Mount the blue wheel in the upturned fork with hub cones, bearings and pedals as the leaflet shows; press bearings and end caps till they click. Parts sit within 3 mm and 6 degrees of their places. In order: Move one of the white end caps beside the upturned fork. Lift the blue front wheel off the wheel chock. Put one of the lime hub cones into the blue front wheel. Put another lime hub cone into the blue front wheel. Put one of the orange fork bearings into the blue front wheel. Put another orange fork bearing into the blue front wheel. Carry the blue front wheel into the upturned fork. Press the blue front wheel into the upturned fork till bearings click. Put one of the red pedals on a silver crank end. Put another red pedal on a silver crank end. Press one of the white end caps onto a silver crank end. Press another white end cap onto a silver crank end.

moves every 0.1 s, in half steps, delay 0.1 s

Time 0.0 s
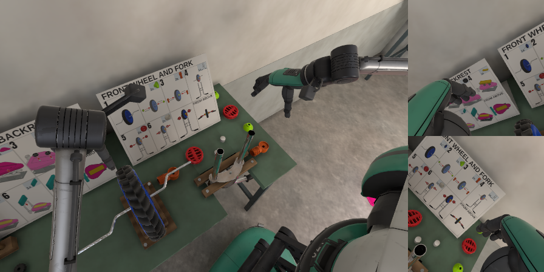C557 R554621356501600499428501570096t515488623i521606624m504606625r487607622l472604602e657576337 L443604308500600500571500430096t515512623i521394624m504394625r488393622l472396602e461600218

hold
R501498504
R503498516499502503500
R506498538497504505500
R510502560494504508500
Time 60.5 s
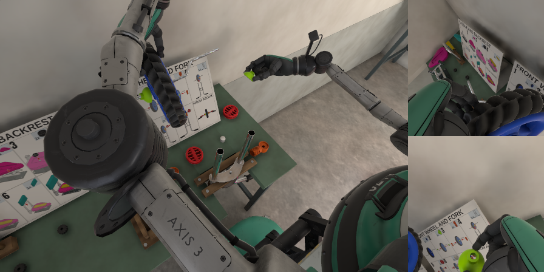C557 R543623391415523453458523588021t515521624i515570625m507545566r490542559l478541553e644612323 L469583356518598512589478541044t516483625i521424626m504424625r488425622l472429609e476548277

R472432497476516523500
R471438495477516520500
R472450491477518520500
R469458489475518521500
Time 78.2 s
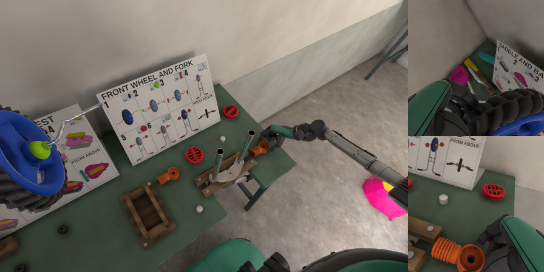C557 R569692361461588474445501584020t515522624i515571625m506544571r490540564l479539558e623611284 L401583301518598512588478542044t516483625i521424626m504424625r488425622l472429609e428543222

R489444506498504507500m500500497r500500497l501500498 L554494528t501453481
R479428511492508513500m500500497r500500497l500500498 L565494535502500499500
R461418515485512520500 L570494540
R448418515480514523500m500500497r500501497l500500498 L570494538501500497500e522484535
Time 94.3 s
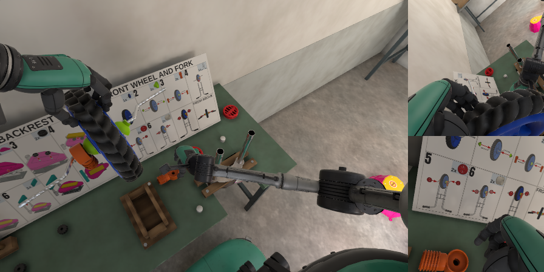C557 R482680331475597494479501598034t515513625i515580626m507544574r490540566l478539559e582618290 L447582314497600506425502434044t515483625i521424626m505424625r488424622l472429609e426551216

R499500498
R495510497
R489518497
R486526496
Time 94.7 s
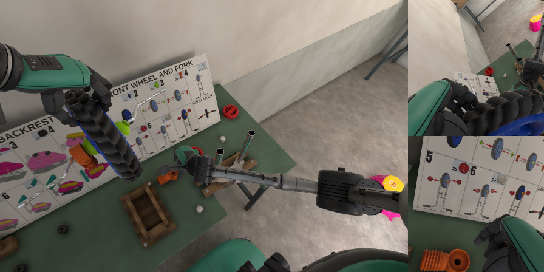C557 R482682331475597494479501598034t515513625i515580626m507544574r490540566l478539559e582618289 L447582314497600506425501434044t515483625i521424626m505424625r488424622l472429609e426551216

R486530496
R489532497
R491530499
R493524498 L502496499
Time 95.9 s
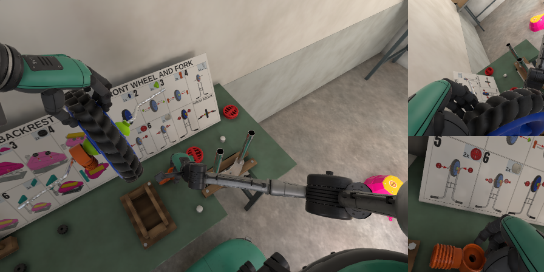C557 R478692330475597494479501598032t515514625i515579626m507544574r490540566l478539559e574618287 L447582314497600506425501434044t516483625i521424626m504424625r488424622l472429609e426551216

Rt500505500i500494500
Rt500505500i500494500
R500498500t500501500i500494500
Rt501506499i501494499m500499499r500500499
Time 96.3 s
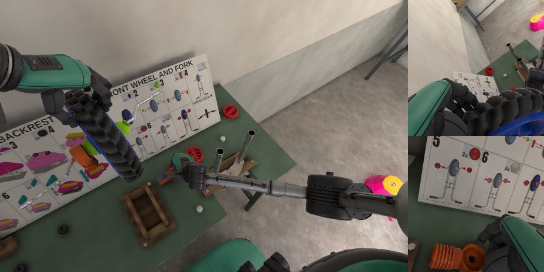C557 R478692330474596495480500598024t515519625i515574626m507544574r490540566l478539559e574619286 L447582314497600506425501434044t516483625i521424626m504424625r488425622l472429609e426551216

Rt501512497i501488497m500500497r500500497l501501498
Rt501519496i502484496
Rm500500497r500500497l501501497
Rt501519496i502483496m500500497r500500497
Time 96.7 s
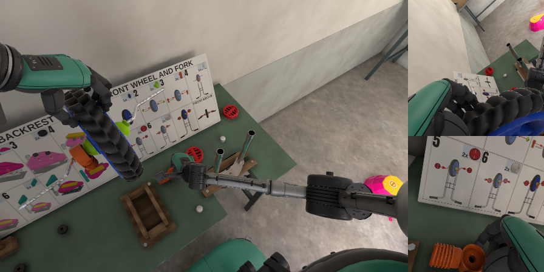C557 R478692330474596495480500598022t515521624i515572625m507544572r490540564l479540558e574619287 L447582314497600506425501434044t516483625i521424626m504424625r488425622l472429609e426551216

R500496500t501518496m500500497r500500497l500500498
R499482498m500500497r500500497l500500498e508496510
R502464499
R505442503494502502500m500500497r500501497l500501498
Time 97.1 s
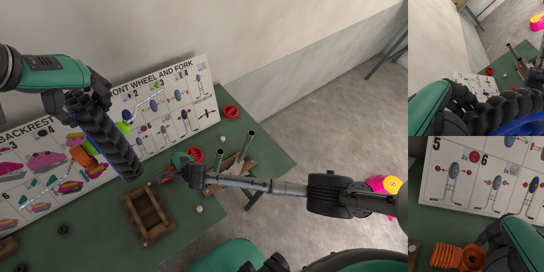C557 R478689330474596495480500598021t515521624i515572625m507544568r490540560l479540555e575618287 L447582314497600506425501434044t516483625i521424626m504424625r488425622l472429609e426551216

R510424505485506507500
R512408511477508514500i502482496m500500497r500501497l500501498
R516404516472510518500
R518406521470512518500t500518496m500501498r500501498l500501498
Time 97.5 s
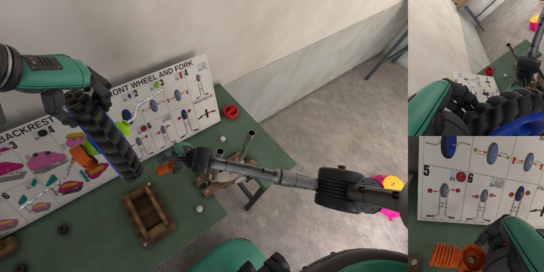C557 R479673332467593485484510598021t515521624i515572625m507544565r490541558l478541553e581618290 L447582314497600506425501434044t516483625i521424626m504424625r488425622l472429609e426551216

R518414523470514517500e523488524
R518422528468512517500
R517428532468512519500m500500499r499502499
R518436536468512519500
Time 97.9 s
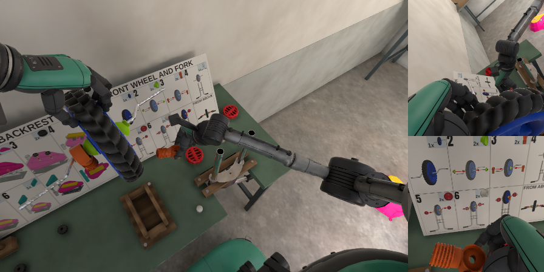C557 R483654337453582467491533594022t515521624i514571625m507545563r490542556l478542551e587615296 L447582314497600506425501434044t516483625i521424626m504424625r488425622l472429609e426551216

R518442536468512519500
R520450542468512519500 Lt502453481
R520454546470512518500
R520458548470512518500
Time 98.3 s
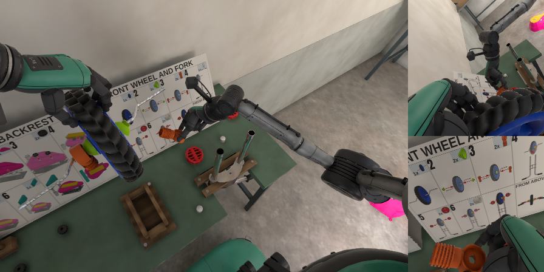C557 R486643344441567456494551586022t515521624i514571625m507545563r490543556l478542551e588614298 L447582314497600506425501434044t516483625i521424626m504424625r488425622l472429609e426551216

R521462550468512519500
R522464554468512519500
R522464554470510518500
R521460550470510518500
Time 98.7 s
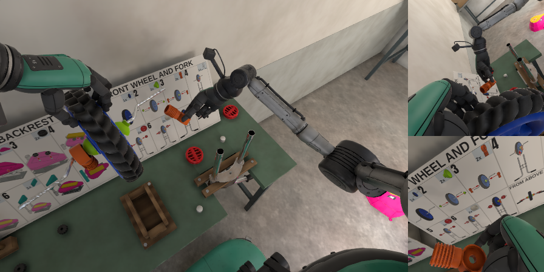C557 R489635355429548448493569572022t515521624i514571625m507545563r490543556l478542551e586611302 L447582314497600506425501434044t516483625i521424626m504424625r488425622l472429609e426551216

R520458546471512520500
R517454537471512520500
R511448526471510520500
R501446508473510522500
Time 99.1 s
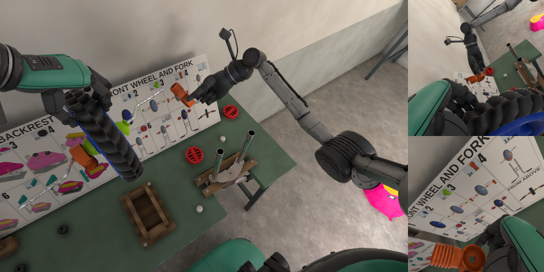C557 R492625364420525446487582556022t515521624i514571625m507545563r490543556l478542551e584607306 L447582314497600506425501434044t516483625i521424626m504424625r488425622l472429609e426551216

R492448494473512522500
R488460483479510518500
R489472479485506513500t499518496
R492484484
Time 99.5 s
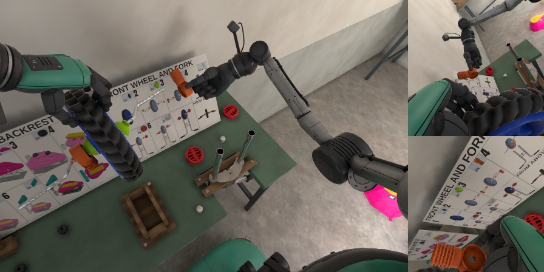C557 R490615363414505449480588543022t515521624i514571625m507545563r490543556l478542551e582607305 L447582314497600506425501434044t516483625i521424626m504424625r488425622l472429609e426551216

hold
hold
R501500502498500501500
hold
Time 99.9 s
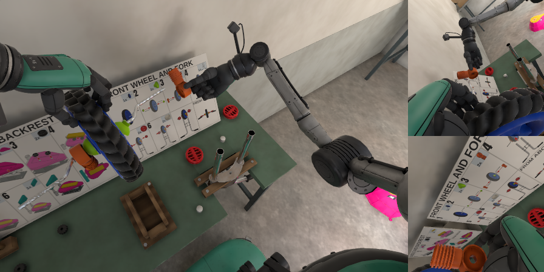C557 R490613362414502450478589541022t514521624i514572625m507545563r490543556l478542551e581608304 L447582314497600506425501434044t516483625i521424626m504424625r488425622l472429609e426551216

hold
R492490494 Lt501453481
R480480490498498501500
R466468488498496501500
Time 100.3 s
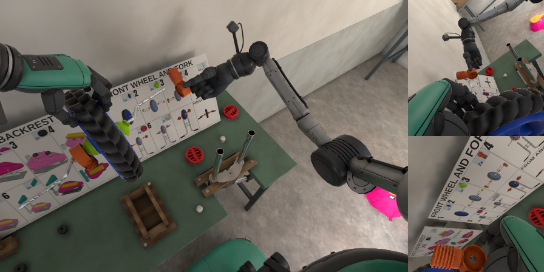C557 R488612361414502450478589540022t514521624i514572625m507545563r490543556l478542551e581608304 L447582314497600506425501434044t515483625i521424626m504424625r488425622l472429609e426551216

R461466486496496501500
R465474482
R473486482498498501500
R480494485
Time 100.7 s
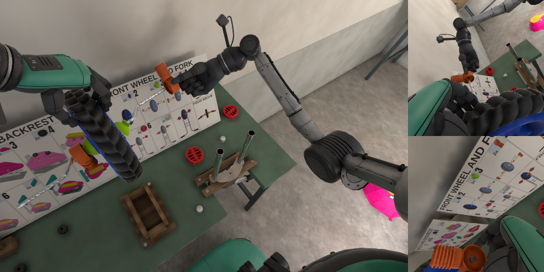C557 R481607358415500448477589538022t514521624i514572625m507545563r490543556l478542551e576606306 L447582314497600506425501434044t515483625i521424626m504424625r488425622l472429609e426551216

R488498489
R496498493
hold
hold
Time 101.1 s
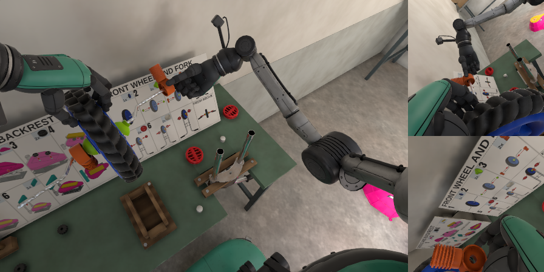C557 R479606356415500447476590538022t514521624i514572625m507545563r490543556l478542551e575606305 L447582314497600506425501434044t515483625i521424626m504424625r488425622l472429609e426551216

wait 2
R499500496
R496500493
R495500491
R496500493498502501500
R496500493
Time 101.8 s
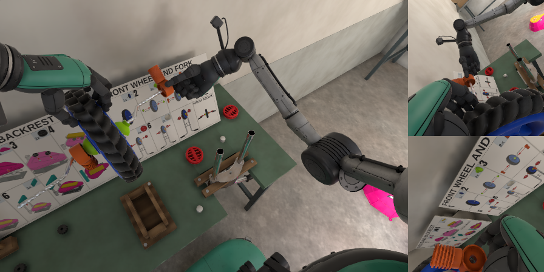C557 R478606355415500447476590538022t514521624i514572625m507545563r490543556l478542551e574607305 L447582314497600506425501434044t515483625i521424626m504424625r488425622l472429609e426551216

R496500495
hold
R499498498
hold
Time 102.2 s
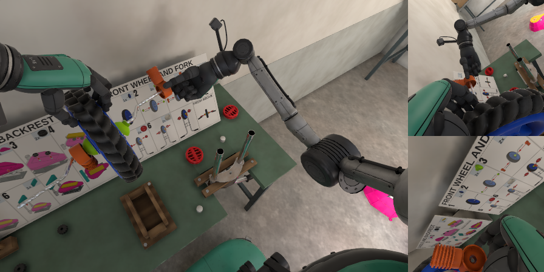C557 R477607354415499448476590537022t514521624i514572625m507545563r490543556l478542551e574607304 L447582314497600506425501434044t515483625i521424626m504424625r488425622l472429609e426551216

hold
R494500489497506505500
R485502480493514511500e514520478
R475504468490520514500e522526471
R466504463488522515500e521526470
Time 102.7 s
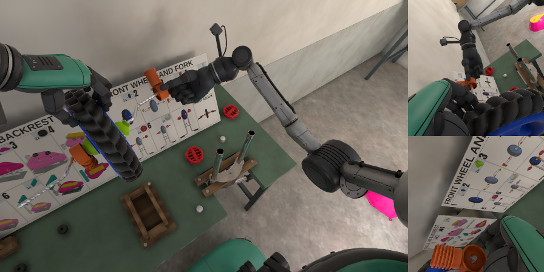C557 R474607352412494454475590536022t513521624i514572625m507545563r490543556l478542551e575610301 L447582314497600506425501434044t515483625i521424626m504424625r488425622l472429609e426551216

R460504456491514511500t502518496e513520475
R458502457496508506500e501514483
R465500465e495506491
R475500475e497502497
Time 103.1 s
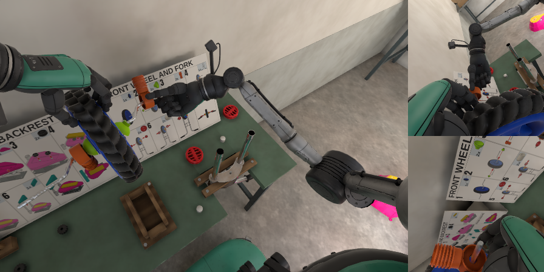C557 R466607343408486463472590533022t514521624i514572625m507545563r490543556l478542551e578614297 L447582314497600506425501434044t515483625i521424626m504424625r488425622l472429609e426551216

Re501498502
R499500496
hold
hold
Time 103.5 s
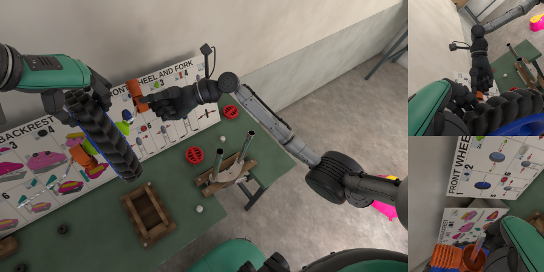C557 R464607341408486463473590533022t514521624i514572625m507545563r490543556l478542551e578614296 L447582314497600506425501434044t515483625i521424626m504424625r488425622l472429609e426551216

Rt500513497i502486497
Rt500505499i501495499
Rt500499500i500501500
R502498499t500499500
R508498504t500498500i500502500
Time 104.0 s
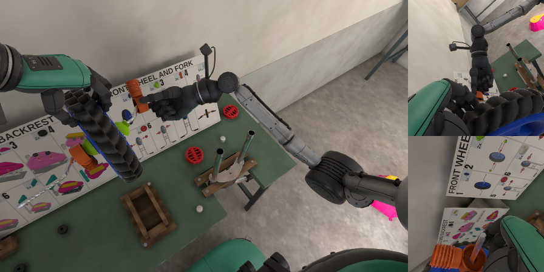C557 R464607341408486463473590533024t514520624i514573626m507545563r490543556l478542551e578614296 L447582314497600506425501434044t515483625i521424626m504424625r488425622l472429609e426551216

R515498512t500498500i500502500
R523498518t500496500i500505500m500500502r500499501l500499501
R526498521i500503500m500499506r500499502l500500503
R523498520t501498500i501502500r500498506l500499504
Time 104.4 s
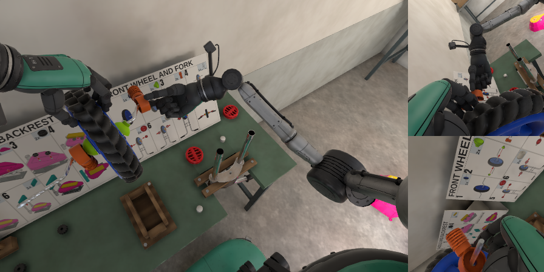C557 R467607344408486463473590533029t514517624i514577626m507545564r490543556l478541551e579614297 L447582314497600506425501434044t515483625i521424626m504424625r488425622l472429609e426551216

R515498514t501500500m500500506r500499504l501497504
R508498506m500500506r500498507l501498505
Rr500499505l500500503
Rl500501503
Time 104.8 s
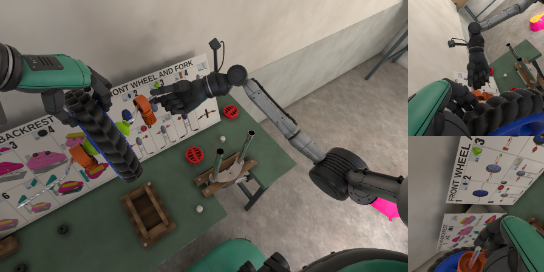C557 R469607347408486463473590533030t515516624i515578626m507544572r490540563l478539557e580613298 L447582314497600506425501434044t515483625i521424626m504424625r488425622l472429609e426551216

Rm500500502r500500502l501500502
Rt500503500i500497500
Rt500509500i500491500
Rt500512500i500488500
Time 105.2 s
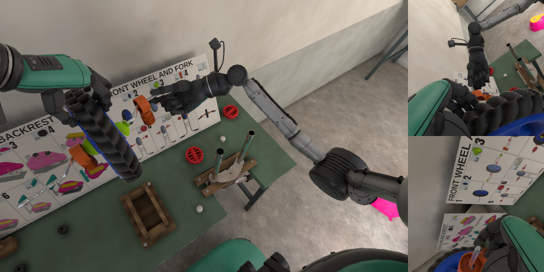C557 R469607347408486463473590533028t515517624i515576626m507544574r490540566l479539560e580613298 L447582314497600506425501434044t515483625i521424626m504424625r488425622l472429609e426551216

Rt500511500i500489500
R499498498t500504499i500495499m500500499
R495500491t500499500i500498500m499500500
R488500483t500499500i500498500
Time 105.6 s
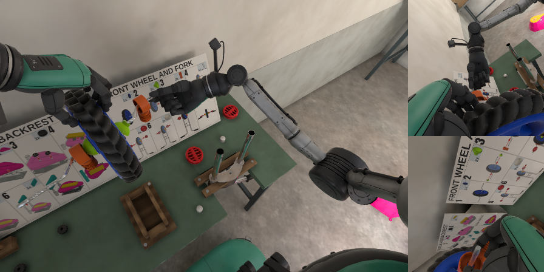C557 R469607347408486463473590533011t515528624i515565625m507544574r490540566l479539560e580613298 L447582314497600506425501434044t515483625i521424626m504424625r488425622l472429609e426551216

R481500475t501507499i501492499m500500499r500500499l500500499
R477500470t500501500i500499500m501500500r500500501l500499500
R475500470t500503499i500498499m501500500r500501500
R476500472t499499501i499503501m500500501r500500501l500500501
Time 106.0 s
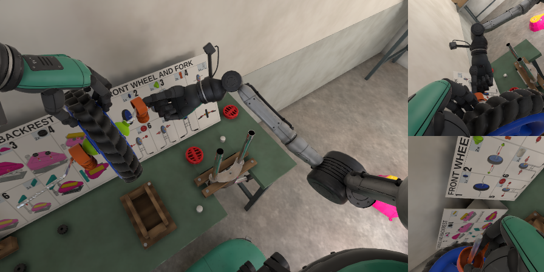C557 R465607341408486463472590533007t516530624i516561625m507544574r490540566l479539559e579614296 L447582314496600506425501434044t515483625i521424626m504424625r488425622l472429609e426551216

R482500472
R490498470i500501500
R493494466t499504499i501493498m500500498r500500498l500500498 Lt504452481m501515495r501507498
R498494469t499500500i500501500m499500500r500500499l501500500
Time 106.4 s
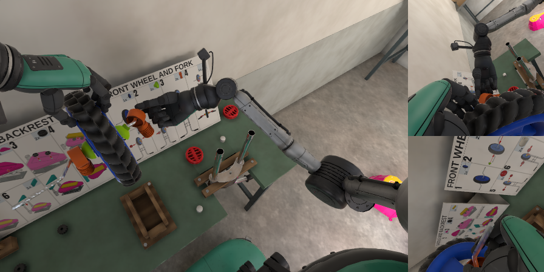C557 R462607336408486463473590533008t515530625i515562625m507544575r490540567l478539560e578615294 L447582314496600505425501434044t514484624i521425626m504425625r488425622l472429609e426550216

R501494472e515504493
R501494472m500500501r500500501e518502498
R503498478t499498500e515502499
R502498482t498500500
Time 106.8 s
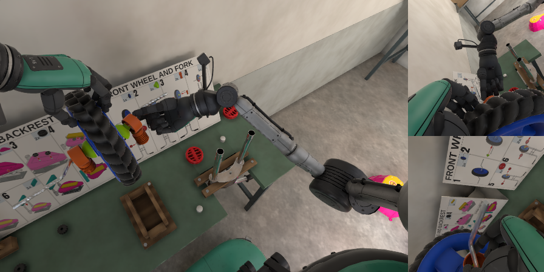C557 R462606330408486463473590533009t516530625i515564626m506544575r490540566l479539560e580616293 L447582314497600506425501434044t515484624i521425626m505425625r489425622l472429609e426550216

Lr500506499
Rt500501500
hold
hold
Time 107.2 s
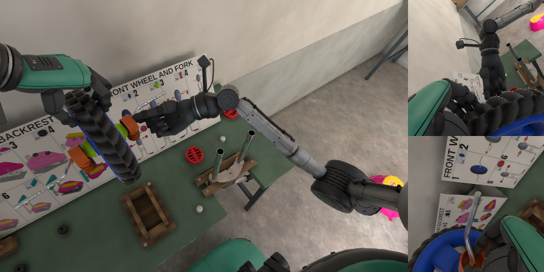C557 R462606328408486463473590533009t515530625i515564626m506544575r490540566l479539560e581617292 L447582314497600506425501434044t515484625i521425626m505425625r488425622l472429609e426551216

R507500502
R514502504
R528506501
R539510497
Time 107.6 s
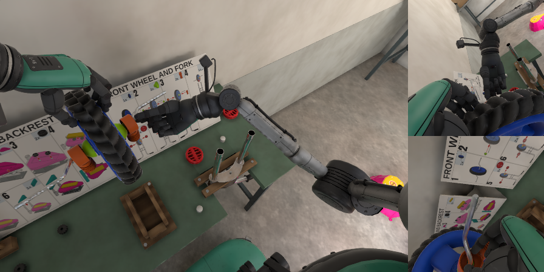C557 R464607329408486463473590533008t515530625i515564626m506544575r490540566l479539560e582617292 L447582314497600506425501434044t515484624i521425626m505425625r488425622l472429609e426551216

R547514495
R551516495
R559514501
R564514508
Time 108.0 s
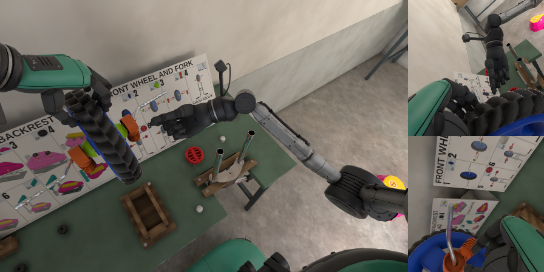C557 R474610329408486463473590533008t515530625i515564626m506544575r490540566l479539560e590618289 L447582314497600506425501434044t515484624i521425626m505425625r488425622l472429609e426551216

R554510509
R538506506 Lt505452480m500515495
R520502504
hold
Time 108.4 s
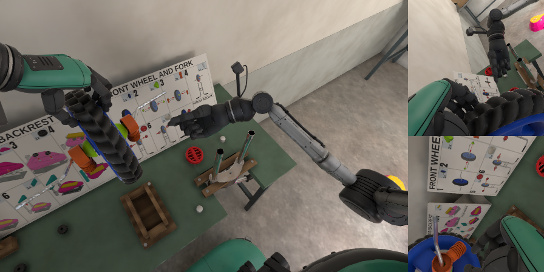C557 R484612331408486463473590533008t515530625i515564626m506544575r490540566l479539560e599619287 L447582314497600506425501434044t516484624i521425626m505425625r488425622l472429609e426551216

hold
R499500498
hold
hold
B500497500
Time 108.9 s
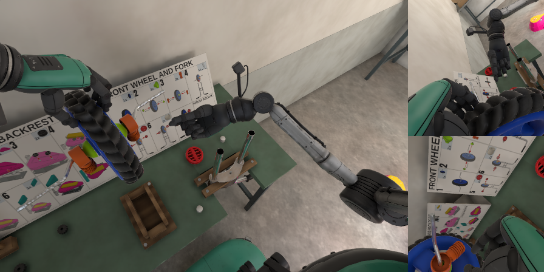C557 R484612331408486463473590533008t515530625i515564626m506544575r490540566l479539560e599619287 L447582314497600506425501434044t517483624i521425626m505425625r488425622l472429609e426551216

B500489500
B500477500
B500465499
Lt502453481 B500456498
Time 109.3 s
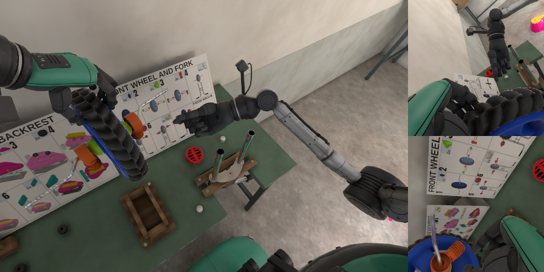C557 R488612334408486463473590534008t515530625i515564626m506544575r490540566l479539560e603619290 L451582316497600506425502434044t517483624i521425626m505425625r488425622l472429609e430551218

B500450498
B500448499
B499450499
L496496495500500500500 B499455499
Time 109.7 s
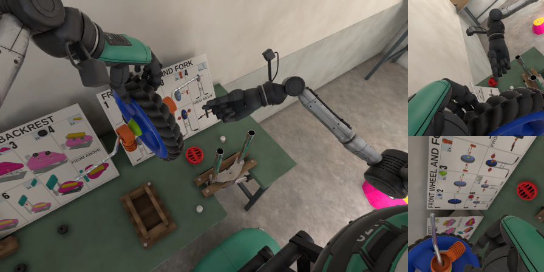C557 R508612347408485464472590533008t515530625i515564626m506544575r490540566l479539560e620619301 L471582330496600506425501434044t517483624i521425626m505425625r488425622l472429609e446551230

B500462499
B500473499
B500485499
hold
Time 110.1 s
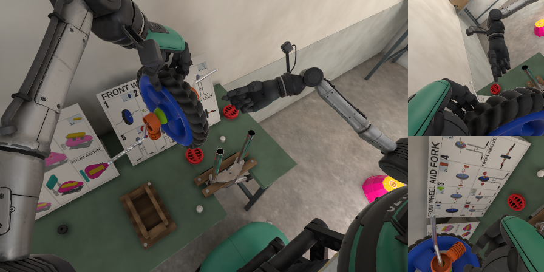C557 R521612355408485464472590533008t515530625i515564626m506544575r490540566l479539560e635619310 L484582339496600505424501434044t517483624i521425626m505425625r488425622l472429609e461551240

hold
hold
hold
hold
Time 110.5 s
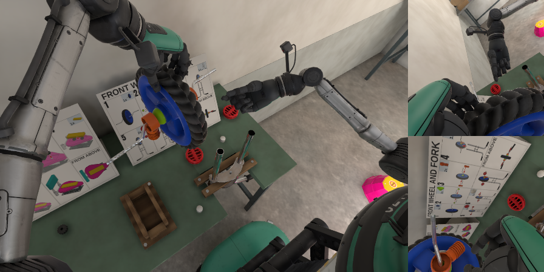C557 R520612354408486464473590534008t515530625i515564626m506544575r490540566l479539560e635619310 L482582337497600506425501434044t517483624i521425626m505425625r488425622l472429609e461551240

hold
hold
hold
R501498497 L501496497
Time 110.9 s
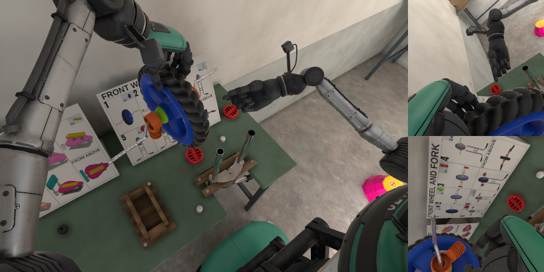C557 R521612355408486464473590533008t515530625i515564626m506544575r490540566l479539560e635619310 L483582338496600506424501434044t517483624i521425626m505425625r488425622l472429609e461551240

R522502503507494502500 L517496507500502500500t501453481
R546504510514488504500 L538496519498504501500
R570506519520482504500 L559494531497504499500
R586506524525478504500 L569494536497504499500
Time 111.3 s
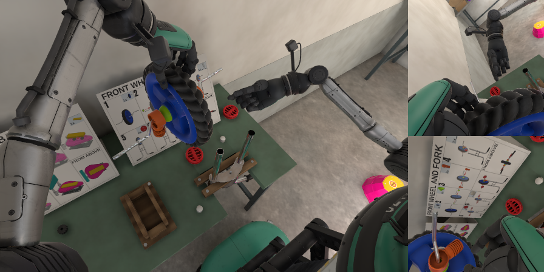C557 R526613356410487458469587538008t515530625i515564626m506544575r490540566l479539560e638618310 L488582340497600505423501436044t516484624i521425626m505425625r488425622l472429609e462550243

R591506526527476506500 L572496537497506499500
R589506527529476505500 L571496535498506501500e526488552
R585504526528476503500e531482511 L571500529497506499500e526490546
R583506527527476504500 L572510520497508499500e524500540
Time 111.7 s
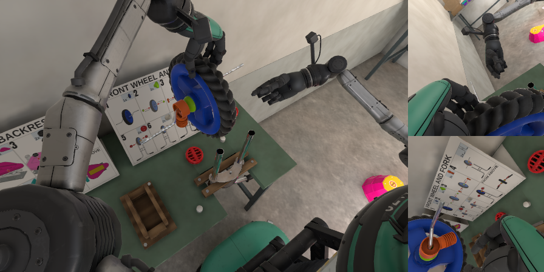C557 R546615361419494441459577548008t515530625i515564626m506544575r490540566l479539560e647615312 L503582349497600503421500439044t516483624i521425626m505424625r488425622l472429609e466549253

R577500529529476505500e518472515 L571516504497508499500e516502524
R573512524528476503500 L564538485496508499500e505516509
R567500524529476505500e511476520 L553536470497508499500e496514495
R561512519527476504500 L541548459496506499500e492526488
